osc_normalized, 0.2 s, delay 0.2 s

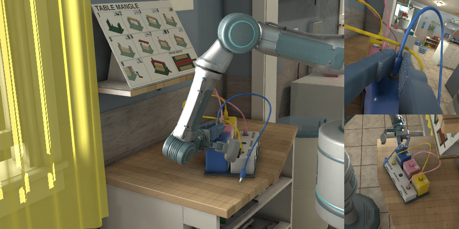R 486 95 156, 3 -100 1, -100 -3 0, 11. Base. Camera -259 1395 596, 57 -78 -25, -82 -58 -4

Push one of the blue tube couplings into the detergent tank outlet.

[0.001, -0.010, 0.021, -0.007, 0.006, 0.001, 0.41, 0.000, 0.000, 0.000]
